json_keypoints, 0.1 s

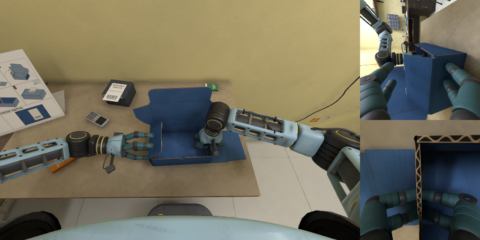R 395 -116 2, 1 0 -100, -6 100 0, 0, tips 19 -6 107, 19 6 106, -19 7 106, -19 -6 106. L 342 114 101, 6 -97 -24, -2 24 -97, 93, tips 19 54 131, 19 -55 131, -19 -55 131, -19 54 132. Base. Head 0 56. Camera 123 2 601, 56 0 -83, 0 -100 0
{"right": {"points": [394.1, -115.7, 121.9, 395.9, -125.9, 1.9, 394.7, -105.9, 1.8], "thumb": [18.5, -5.7, 106.9], "index": [18.6, 6.4, 106.4], "middle": [-18.6, 6.6, 106.1], "ring": [-18.6, -5.7, 106.4]}, "left": {"points": [335.5, 230.4, 129.3, 341.3, 127.6, 45.7, 343.0, 100.6, 155.5], "thumb": [18.6, 54.1, 131.0], "index": [18.6, -55.1, 131.3], "middle": [-18.6, -55.0, 131.3], "ring": [-18.6, 54.3, 131.5]}, "base": [0.0, 0.0, 0.000], "head": [-0.002, 0.976]}

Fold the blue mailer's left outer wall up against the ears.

{"right": {"points": [393.5, -116.6, 116.5, 394.8, -126.6, -3.5, 393.6, -106.6, -3.5], "thumb": [18.6, 4.3, 99.3], "index": [18.6, -8.6, 93.4], "middle": [-18.6, -7.7, 94.0], "ring": [-18.6, 9.3, 94.0]}, "left": {"points": [335.5, 229.7, 125.4, 341.4, 122.6, 59.6, 342.7, 104.3, 133.1], "thumb": [18.6, 34.4, 131.5], "index": [18.6, -26.4, 130.9], "middle": [-18.6, -26.2, 130.9], "ring": [-18.6, 25.6, 131.1]}}
